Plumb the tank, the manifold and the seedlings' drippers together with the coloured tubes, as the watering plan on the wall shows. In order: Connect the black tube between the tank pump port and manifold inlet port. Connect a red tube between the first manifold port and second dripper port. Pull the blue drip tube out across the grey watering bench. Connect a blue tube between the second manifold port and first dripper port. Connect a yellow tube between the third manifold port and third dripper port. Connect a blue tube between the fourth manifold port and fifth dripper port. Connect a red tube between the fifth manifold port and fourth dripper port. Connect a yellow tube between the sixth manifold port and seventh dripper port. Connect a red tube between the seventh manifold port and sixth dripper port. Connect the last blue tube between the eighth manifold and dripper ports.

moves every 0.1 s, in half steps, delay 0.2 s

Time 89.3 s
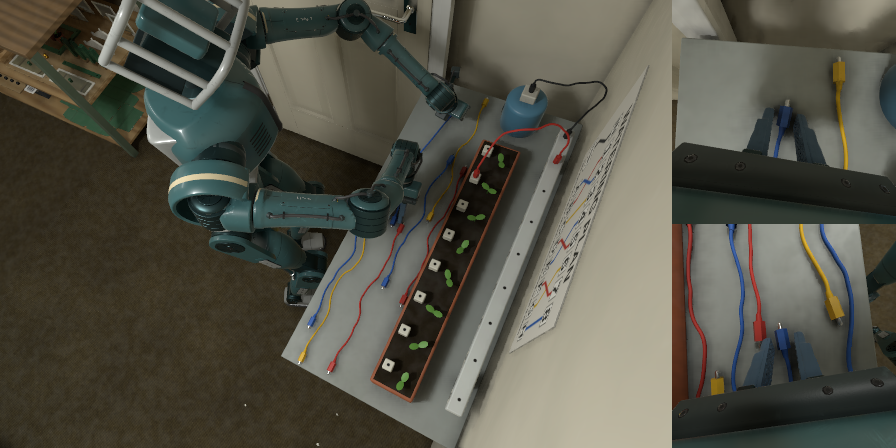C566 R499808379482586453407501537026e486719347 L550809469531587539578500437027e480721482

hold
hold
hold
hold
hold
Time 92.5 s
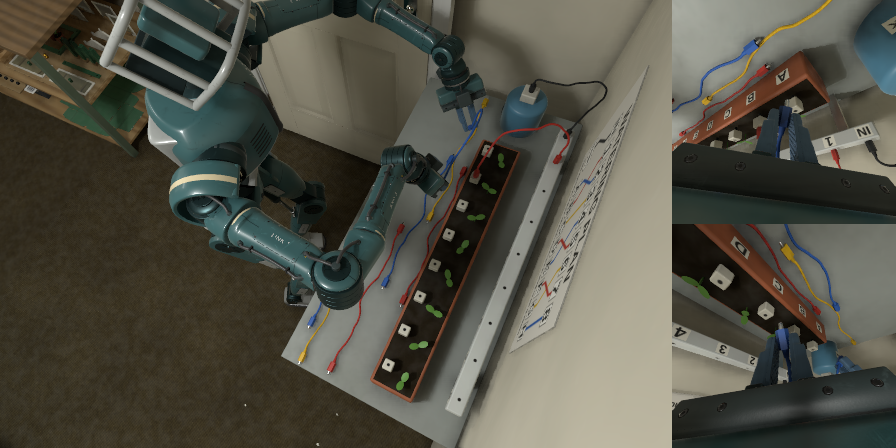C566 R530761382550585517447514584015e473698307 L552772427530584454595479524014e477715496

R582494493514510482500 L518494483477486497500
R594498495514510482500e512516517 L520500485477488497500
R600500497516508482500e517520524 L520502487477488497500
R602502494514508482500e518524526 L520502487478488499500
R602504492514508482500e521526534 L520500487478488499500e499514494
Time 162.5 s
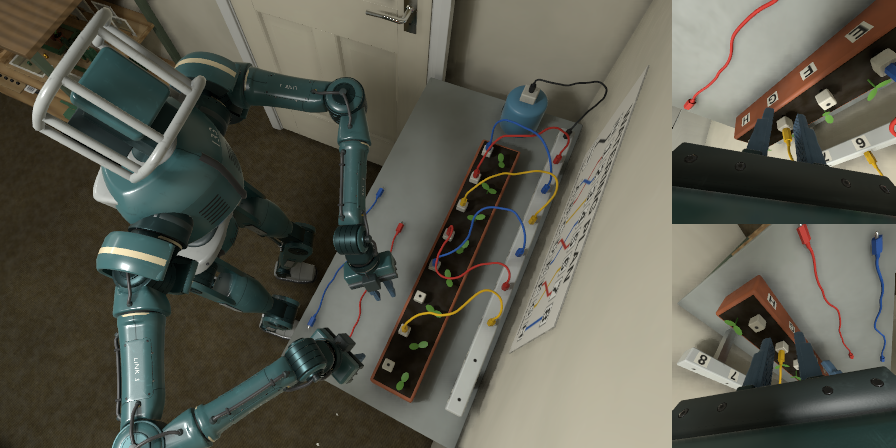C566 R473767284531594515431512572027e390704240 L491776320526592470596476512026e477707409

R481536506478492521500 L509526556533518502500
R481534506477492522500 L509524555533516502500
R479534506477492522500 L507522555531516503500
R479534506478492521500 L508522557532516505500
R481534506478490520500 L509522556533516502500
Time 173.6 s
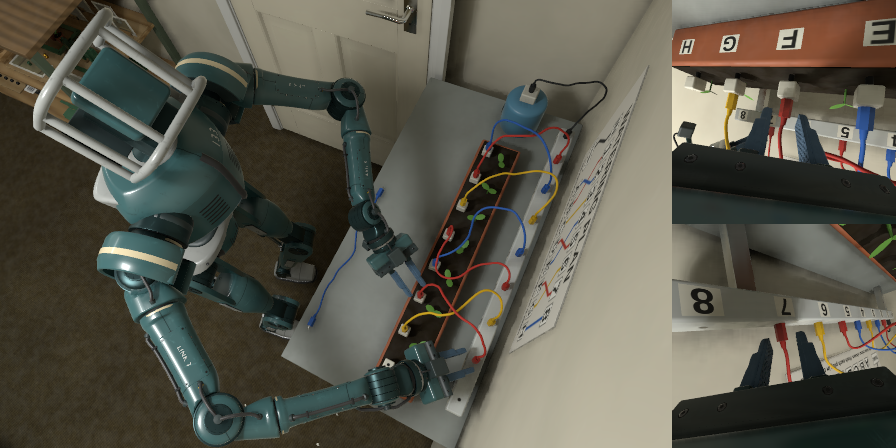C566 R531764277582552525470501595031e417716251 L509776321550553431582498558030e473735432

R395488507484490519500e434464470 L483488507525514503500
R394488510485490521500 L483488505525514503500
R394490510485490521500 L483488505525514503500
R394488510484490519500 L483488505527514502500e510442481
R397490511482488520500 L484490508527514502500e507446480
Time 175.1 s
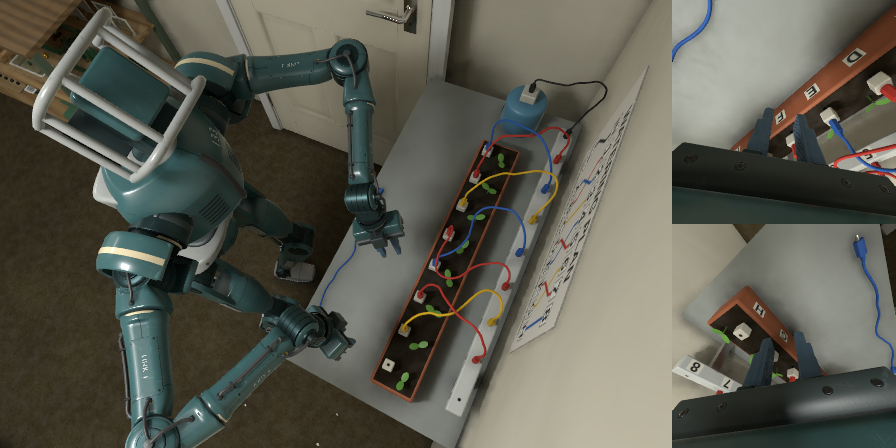C566 R468769294530595503437517576027e396703241 L495777347524594477597476506026e479703431

R466536533480488525500 L485524566534518504500
R466534535480488525500 L486522568534516504500
R465534536478488526500e576502545 L486524568534516504500
R466534533478488526500e574504550 L486524568534518504500
R468534532480488525500e568512553 L485522566533518502500
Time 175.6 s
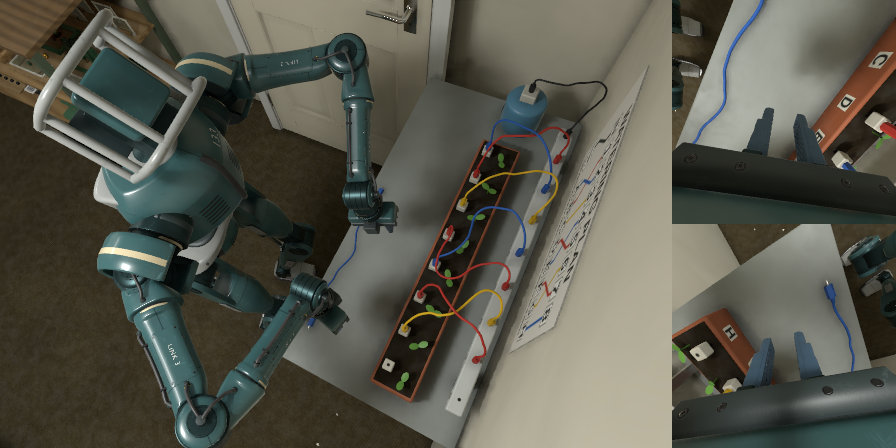C566 R458779303506599486425514565027e415704248 L491784366520598504596480482026e479700432

R466534535480488525500 L487522565533518502500
R466532535479488523500 L487522565533516502500
R468530534481488523500 L487520565533516502500
R469528531481488523500 L488518563531516503500
R475524525486490519500 L491514549525512503500
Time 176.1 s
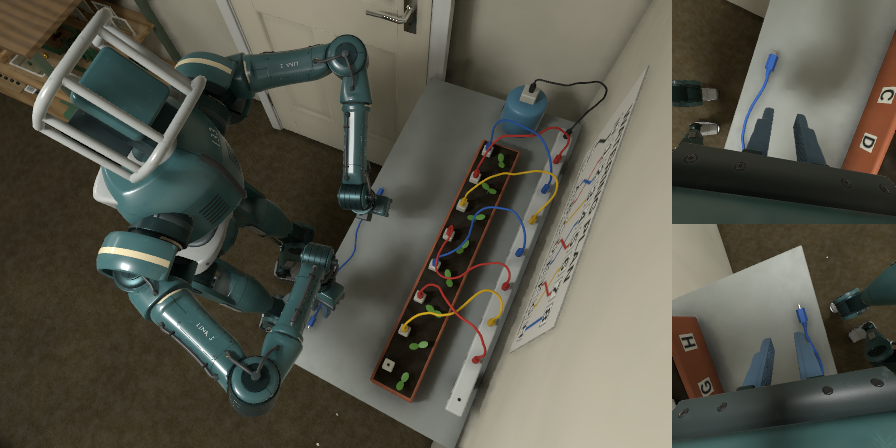C566 R448789314484592465415505552027e437710267 L487791386522592533591492460026e479700431

R483516517490494513500 L494510533518508502500e501498491
R490508508494498507500 L497506519509506501500e500496494
L500502504504502500500
L500500500
hold
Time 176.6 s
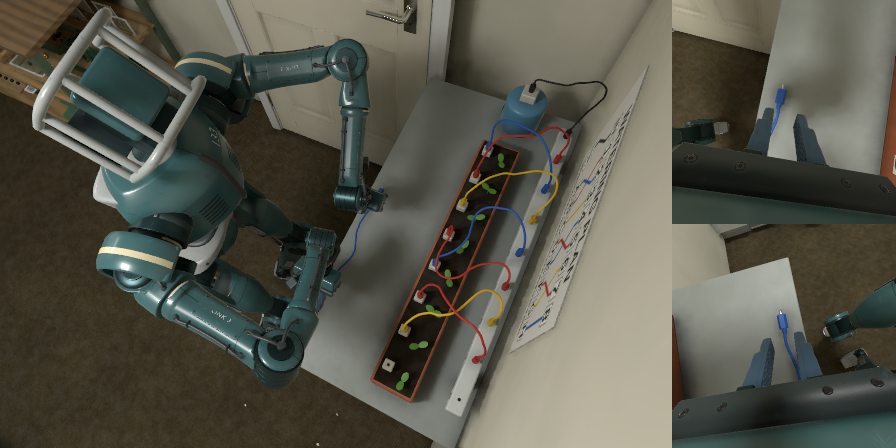C566 R444793318476586456412500548027e443714276 L486793394524587544588500452026e479700430

hold
R499510496 L502510506e501514513
R496522489e497506499 L503522512e500532522
R493536481e497502499 L506538519500502500500e500536522
R490548474500498500500e488522485 L508550527e496542523
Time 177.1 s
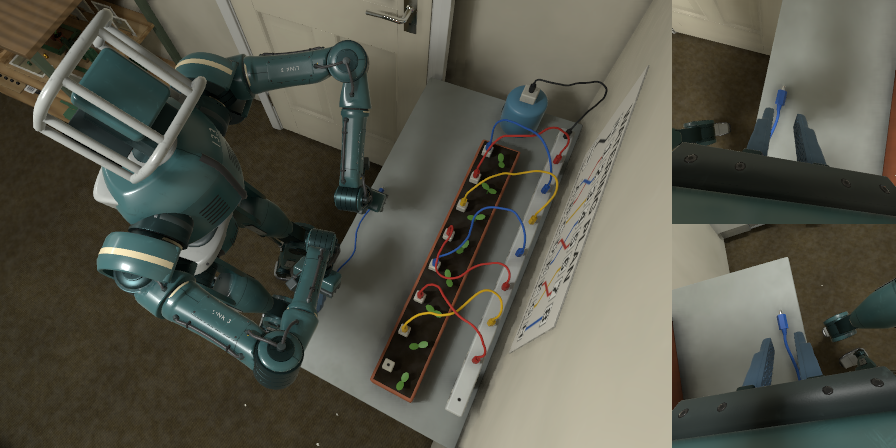C566 R444796316476586456412500548027e443715275 L486795395524586544588500453026e479703431

R487550473e484532483 L509552529500502500500e494550528
R489544477e485526484 L510546524
R493530483e493512492 L509532518
R494520490 L504522511
R498510494 L502510506
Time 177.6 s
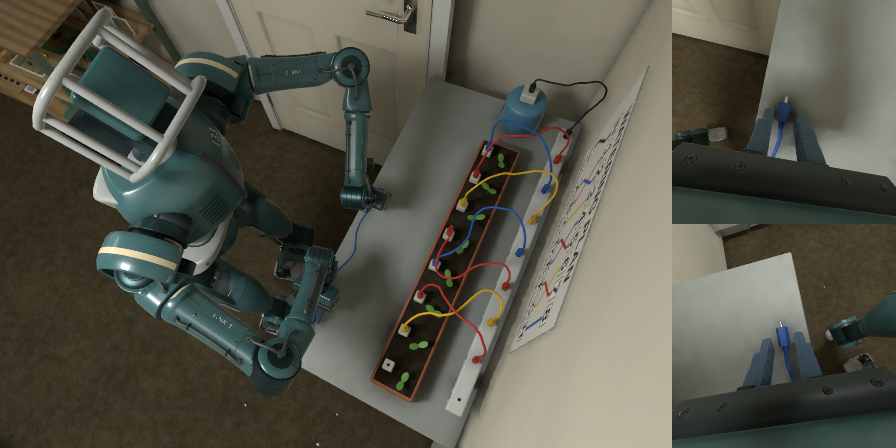C566 R441807310477586455412500547027e440720273 L488807401524586544587500452026e478713436

R499504498
hold
R500502500500500500473 L501504502500500500474
hold
hold
hold
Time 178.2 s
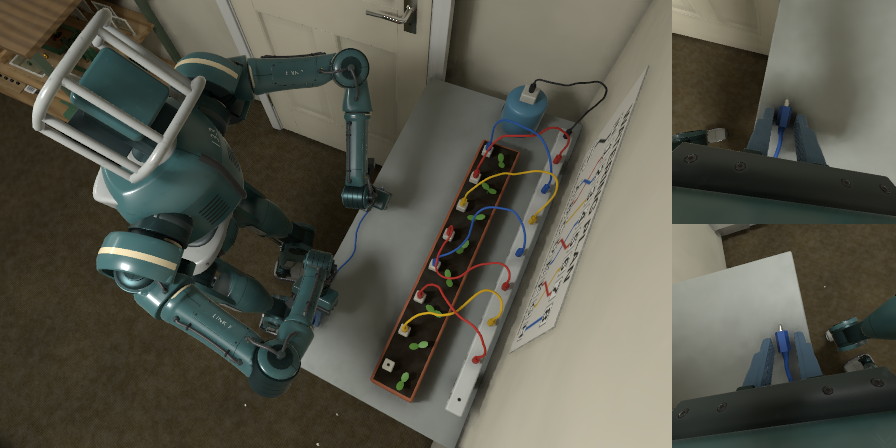C566 R440808310477587456412500547026e439721272 L489808402524587544587500452024e478714437

hold
hold
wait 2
R504492505506500498500 L498494494494502502500
R509478512510500494500 L493480488490502506500
R514458525520500490500 L488458475480500510500
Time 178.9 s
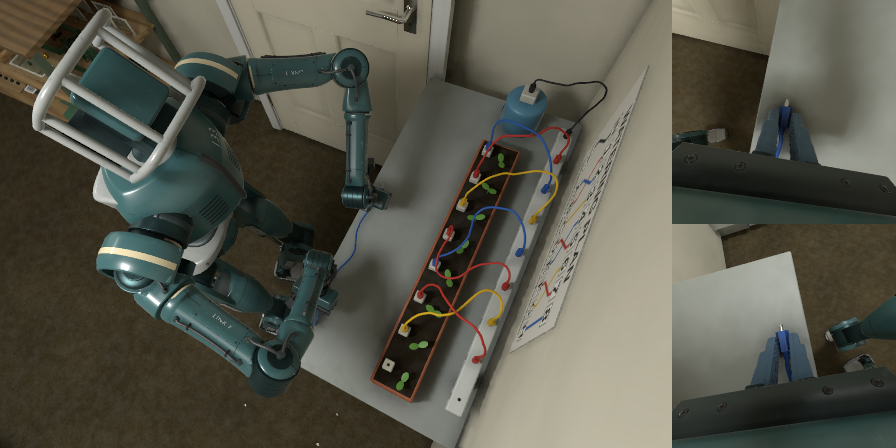C566 R440808310477587456412500547015e439721272 L488808402524587544587500451014e478714437

R516442530525500488500 L481444462473498513500
R519440520526502485500 L481442447471496514500
R521446505525506482500 L483448436472494511500
R523454482522508480500 L487460419472492507500
R523462461519510482500 L492472404474488504500e507496469
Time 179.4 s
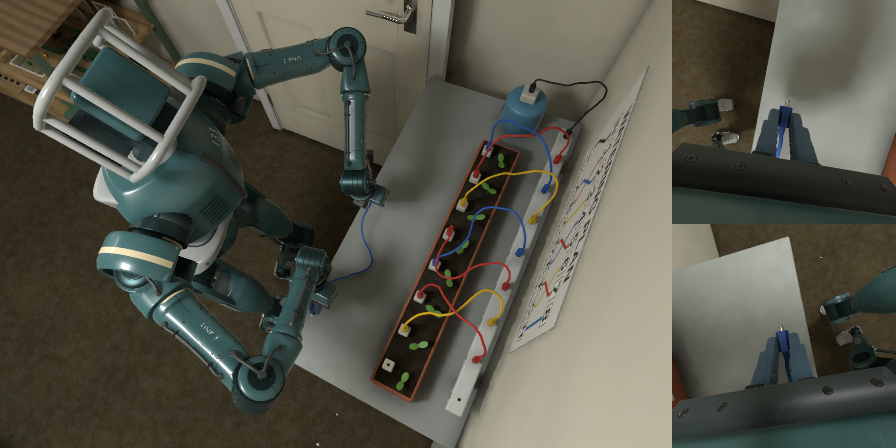C566 R445795315488596475412501548015e434713264 L485796392514596524588499453014e477708445

R523466450516514481500e426474443 L494478397475486501500
R522468446514514481500 L495476396474484500500
R522466446514514481500 L494478397474484500500
R522466446514514481500 L494478397474486500500
R522466446515514479500 L495476396474486500500
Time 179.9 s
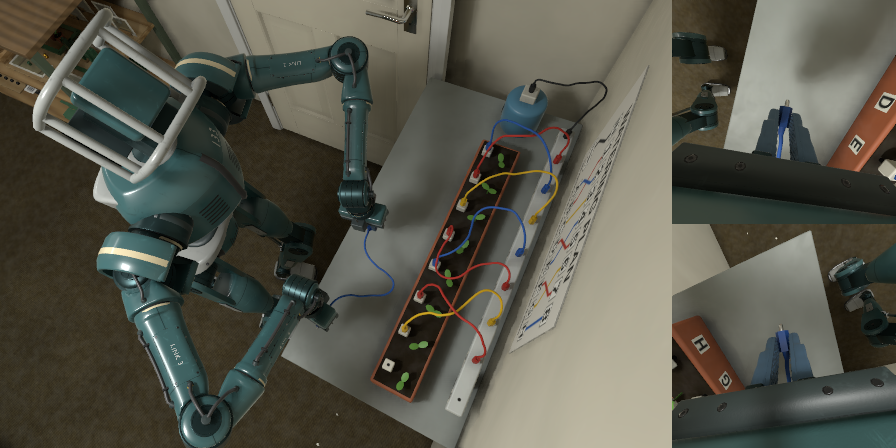C566 R451784304504600492419508559015e415706248 L482788366510599501594491466014e479707437

R522466446515514479500 L496476398474484500500
R524466447514512481500 L496476398474484500500e498506447
R524466447514512481500 L495476396474486500500e496502448
R524466445516514481500 L495476396474486500500
R522466446516514481500 L494476399475486501500
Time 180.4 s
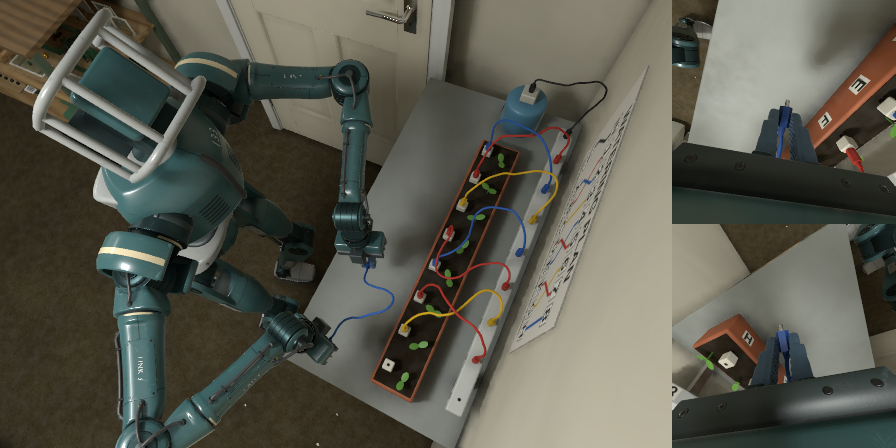C566 R457775289523597504430514570015e391704240 L481781337511597479597485483014e479710423

R522466446516514481500 L496474398474486500500
R524464445513514480500 L498474397474484500500
R524464445513514480500 L496476398474484500500
R524464447516514481500 L497476400474486500500e480508443
R531466449516512481500 L500476408474486500500e479504448
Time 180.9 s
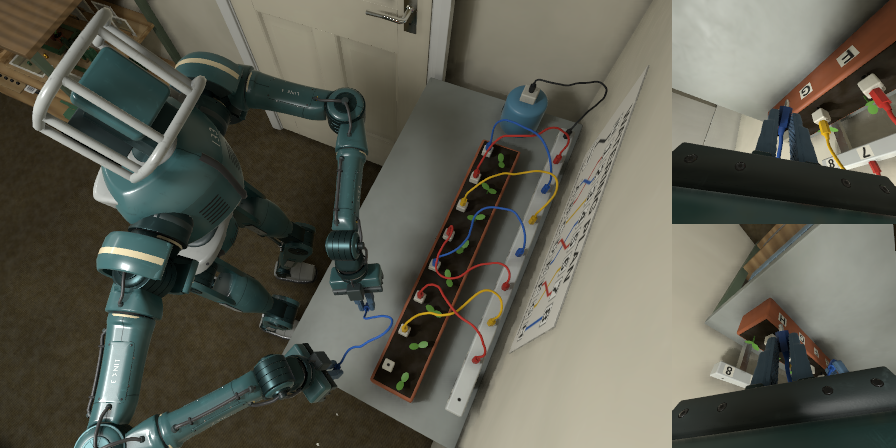C566 R463765274542590513443515581015e373705239 L479774308515590458599484501014e476714407

R541472456513512480500 L502478419476486499500
R561482469514512481500 L509488441476488499500
R581492481515510483500 L514494460476488499500
R596498492515508483500 L518500476477490501500
R600502497514508481500e575496498 L519502484477492501500
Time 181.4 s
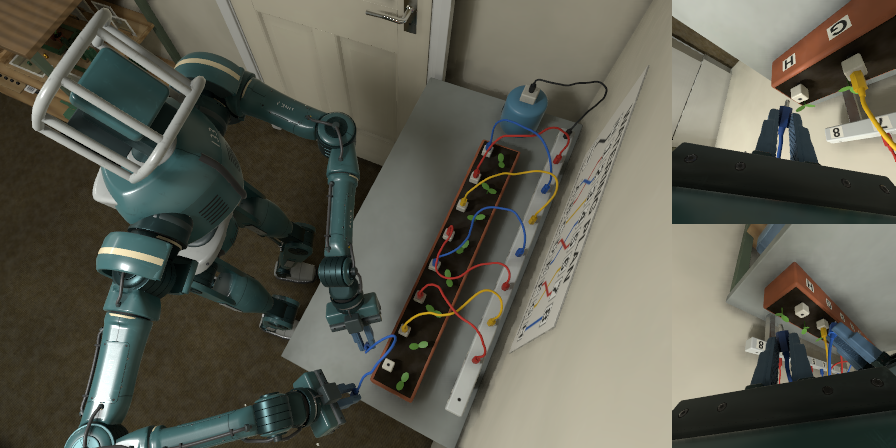C566 R476758262560578519455512589015e369705239 L480769287521578441598487518014e470717394

R602504496514510481500e578498501 L521502487477490501500
R602504496512510482500e581502509 L520502486478490500500
R604504495515508483500e581510515 L520502486478490500500
R602504496515508483500 L521500487478492500500
R598502498513508484500 L521502487479492502500
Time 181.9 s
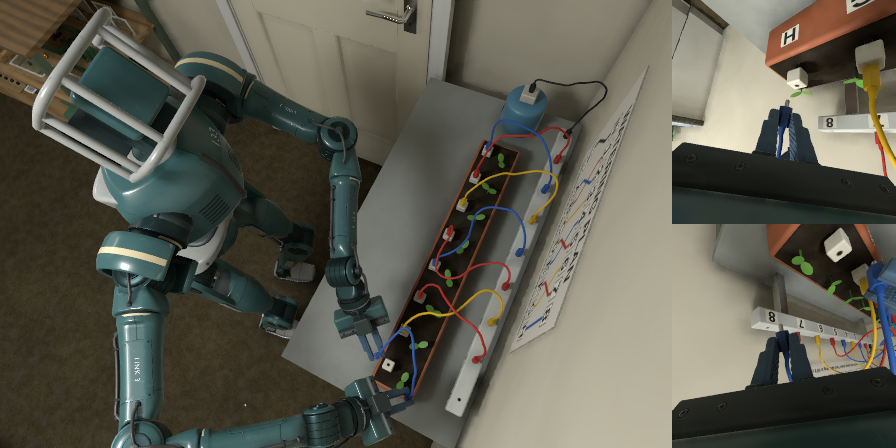C566 R503758260573564523464507593015e389705239 L485769282527564428596493529014e470723395

R590502499511508485500 L516502487481492501500
R568504499510506487500 L512500491485494500500
R542504498507504491500 L509500494489496500500
R520500501
R505500502
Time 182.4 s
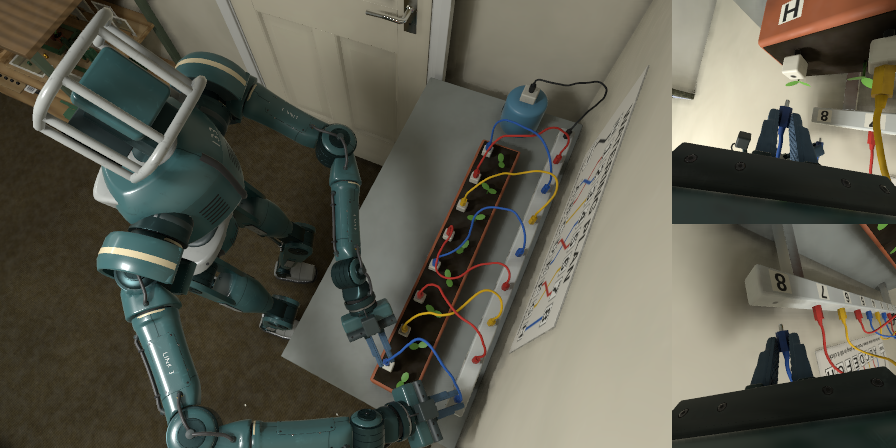C566 R526759258582551525471500596015e408713245 L490770279531551420593500536014e467732397

hold
hold
R500508500 L500508500
R498516501 L500518500
R499526503 L500528500
R499534503 L501532502
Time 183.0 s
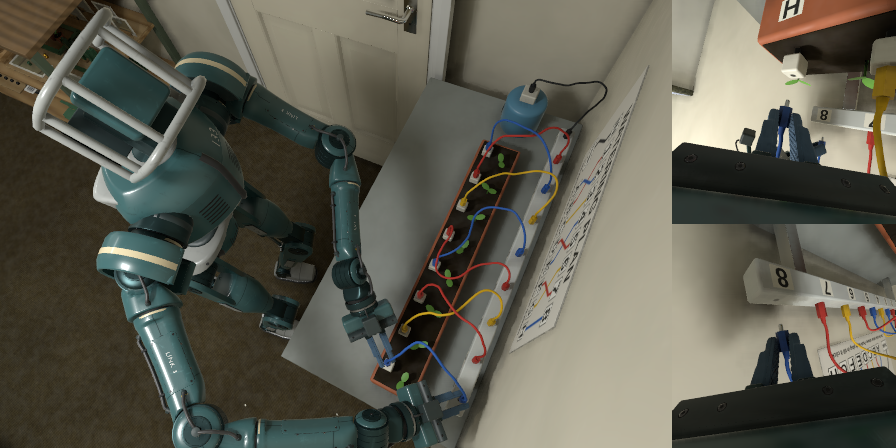C566 R528759258583550525472500596015e410715246 L490770279531550419593500536014e467733397

R498534501 L501534502
R499530498 L502530499
R499528498 L500528500
R500532500 L500532500
R500534500e506506504 L502532499
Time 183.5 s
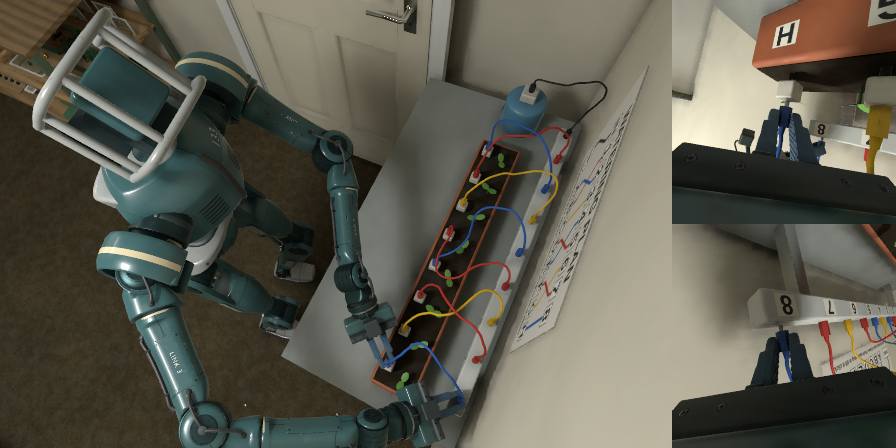C566 R528767258583550525471500596015e410720247 L490778279531550419593500536014e464737396

R502534499e509506505 L502530499
hold
L502528499
R502522499 L502522499
R502514499 L502514499
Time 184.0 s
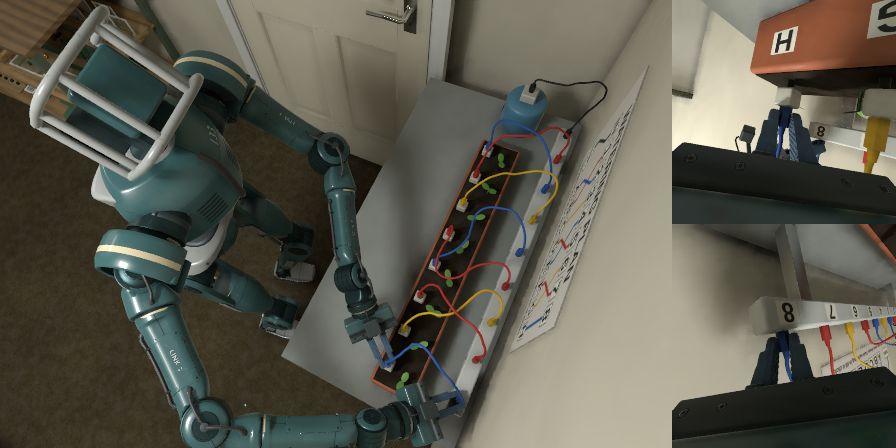C566 R527769258584548524472501596015e410722248 L490780279532547418593500536014e463740396

R502506499 L502506499
R500500500 L500500500
R500498500 L500498500
hold
hold
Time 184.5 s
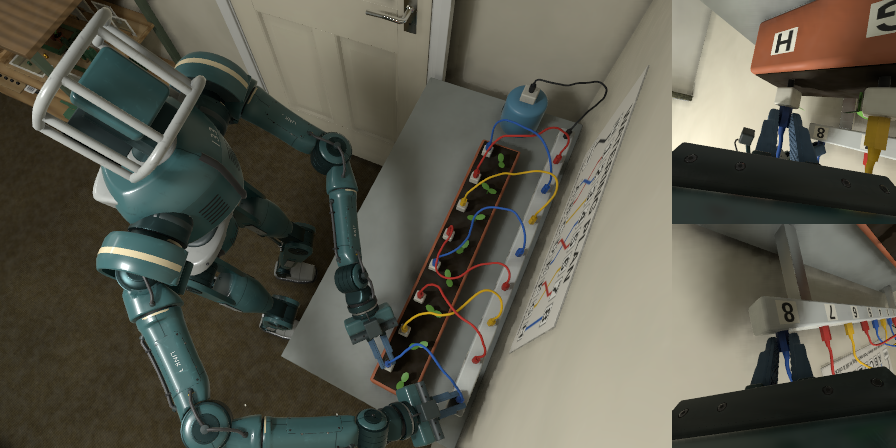C566 R528769258583549525471500596015e410720248 L490780279531550419593500536014e464739396

hold
L500498500
R500496500 L500496500
hold
hold
R500496500500500500516 L500496500499500498516
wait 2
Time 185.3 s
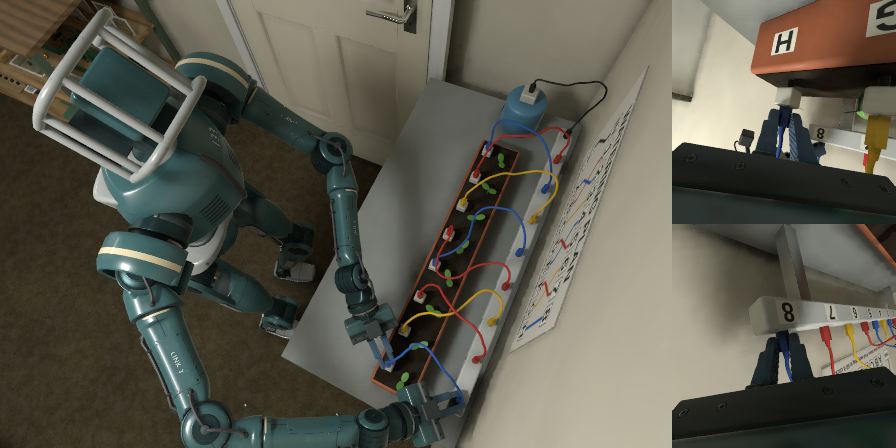C566 R528769258583550525471500596015e411720248 L490780279531551420593500536014e464738396

hold
hold
hold
R495496498 L498498505
R485488495 L495490515e511496517
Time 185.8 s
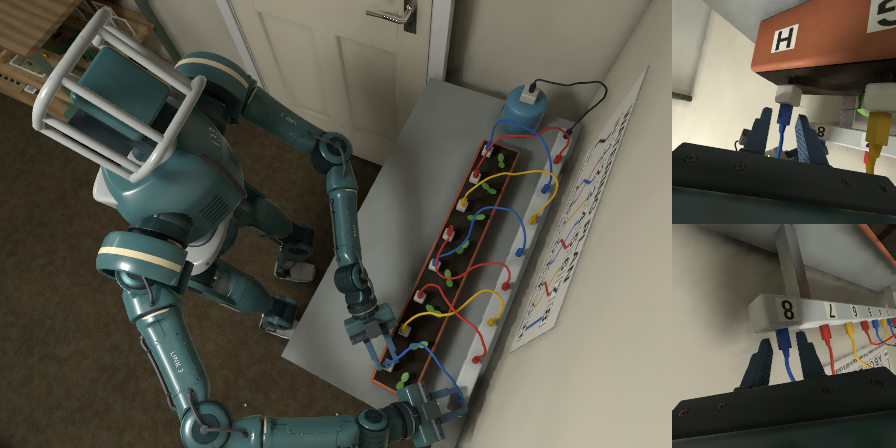C566 R528768258583550525471500596031e411720248 L490779279532550419593500536030e464738396

R470480490 L488480530e518496536
R451472485 L480474547e521502554
R436472480 L474474560e520506567
R427478478 L470480570e516508573
R421482475 L467482575
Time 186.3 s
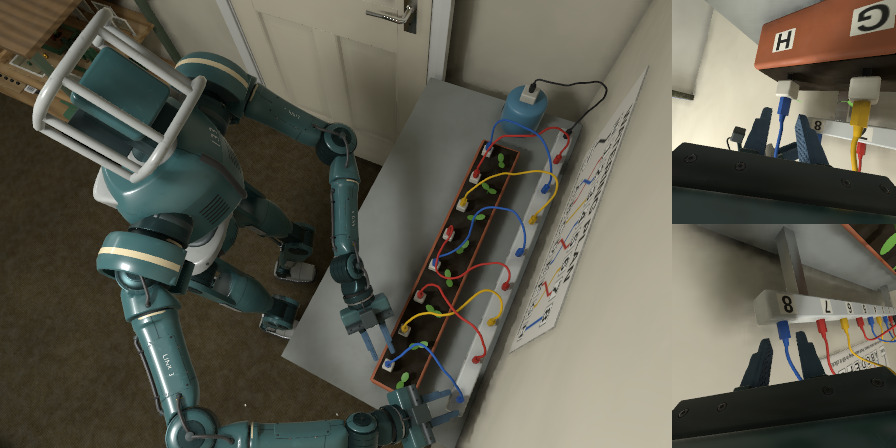C566 R521764256583550524472500596031e404716244 L488775285532550419593500537030e467738404

R421482475 L467484575501500502500
R424484476 L469486575
R427484478 L470486572
R439486481 L476488559
R458490487 L482492542
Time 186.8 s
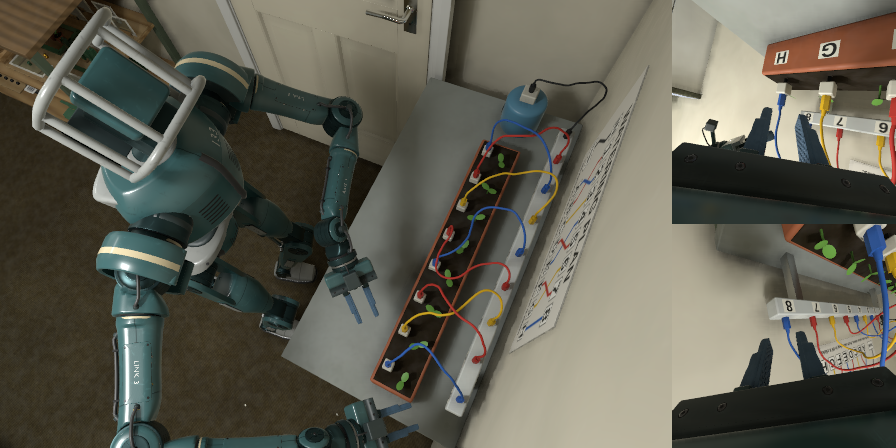C566 R500758250583550524472500596031e382711239 L479769306532550420593500537030e471740424

R477496492 L490498523
R490500497 L497500508
hold
hold
R502500499
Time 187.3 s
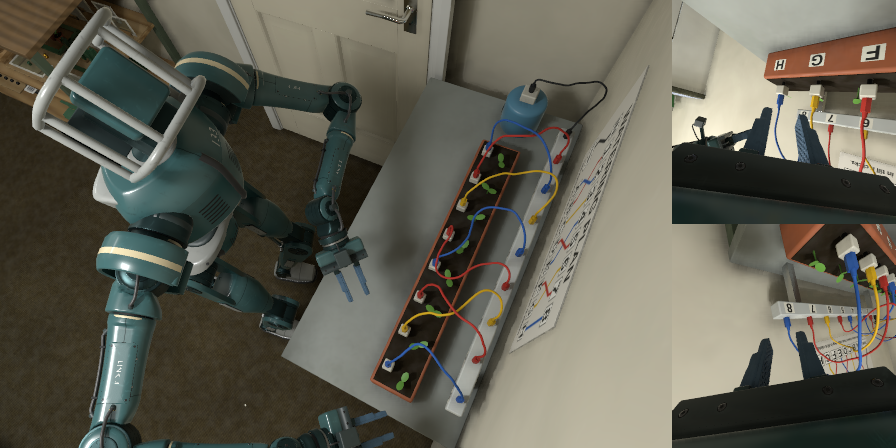C566 R489756247583550525471500596031e372709239 L475767316532550420593500537030e470741434

hold
hold
R502502499 L500502500
hold
hold
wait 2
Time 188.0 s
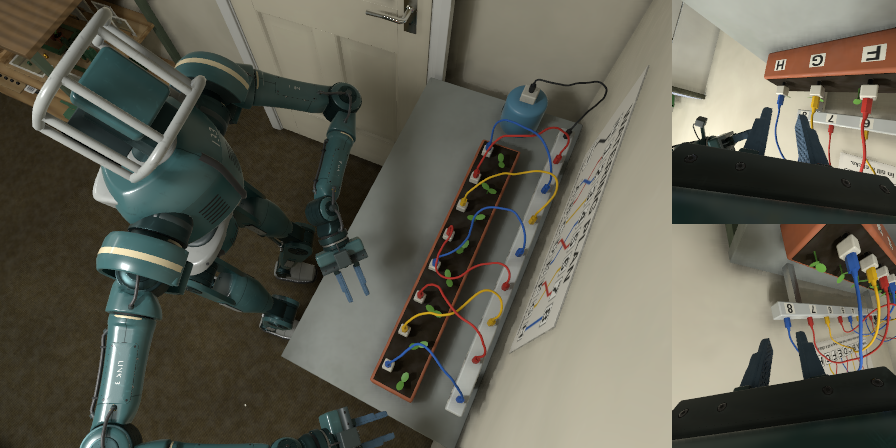C566 R490756246583550525471500596031e372709239 L475767316532550420593500537030e470741434

hold
hold
hold
hold
hold
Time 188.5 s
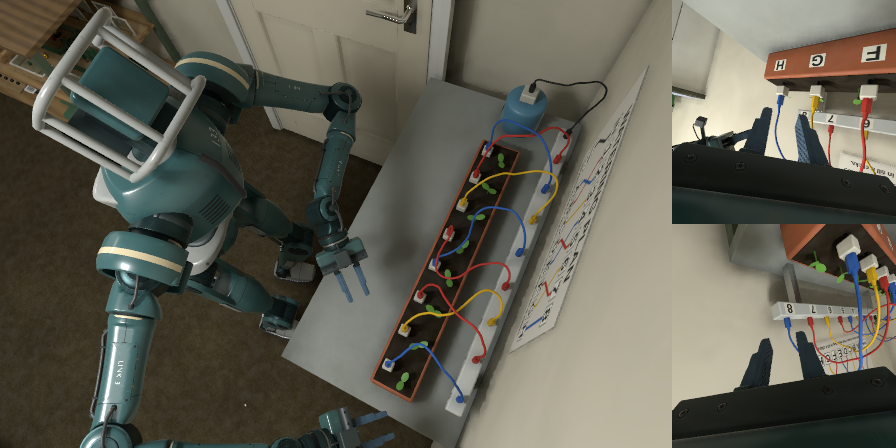C566 R490756246583550525471500596031e372709239 L475767316532550420593500537030e470741434

hold
hold
hold
hold
hold
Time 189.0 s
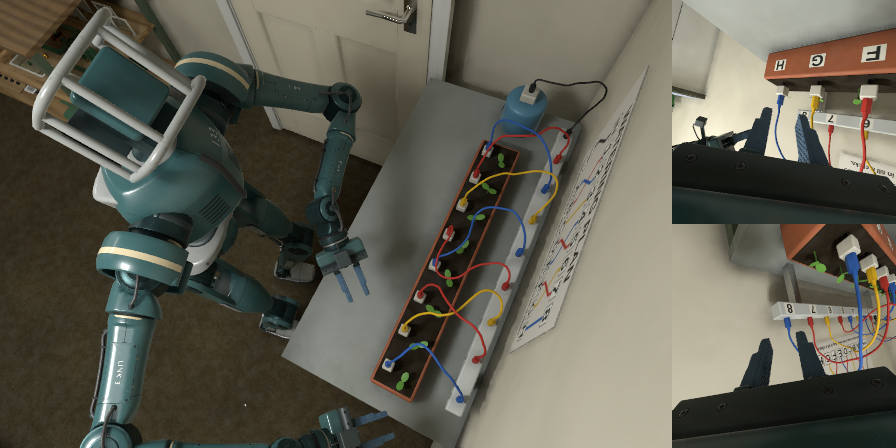C566 R490756246583550525471500596031e372709239 L475767316532550420593500537030e470741434

done
